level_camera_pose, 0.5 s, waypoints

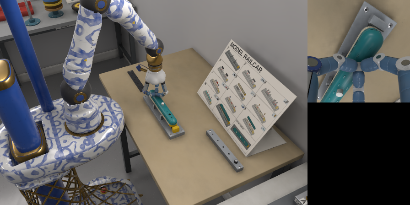R -19 877 1017, 0 100 0, 91 0 41, 7, tips 0 -11 131, 10 6 132, -10 5 132. Base. Camera 950, -2 67 74, 100 3 0
R495719504500600500591500541007t500500500i500500500m500500500 B500500500

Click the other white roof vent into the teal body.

R495721504500600500591500541000t500509493i486493489m514492489
